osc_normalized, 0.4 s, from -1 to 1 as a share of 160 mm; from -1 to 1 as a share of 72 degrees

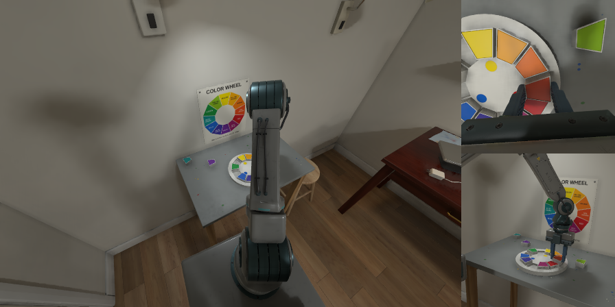R 496 -289 46, 1 0 -100, 8 -100 0, 40. Base. Camera -3 118 750, 63 -28 -72, -40 -92 0

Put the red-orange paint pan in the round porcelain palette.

[0.000, -0.002, -0.059, 0.000, 0.000, 0.000, 0.38, 0.000, 0.000, 0.000]
